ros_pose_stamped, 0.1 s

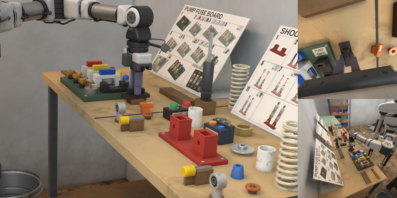R 544 -337 813, 0 0 -100, -57 -82 0, 17. Base. Camera -728 -1085 1208, 84 46 -28, 50 -87 6
pose: {position: {x: 0.5443, y: -0.3366, z: 0.8130}, orientation: {x: -0.954, y: 0.299, z: 0.001, w: 0.000}}
gripper: {position: 0.0172}
base: {forward: 0.0000, left: 0.0000, turn_left: 0.000}

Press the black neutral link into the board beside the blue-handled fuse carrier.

pose: {position: {x: 0.5472, y: -0.3223, z: 0.8402}, orientation: {x: -0.954, y: 0.299, z: 0.000, w: 0.000}}
gripper: {position: 0.0003}
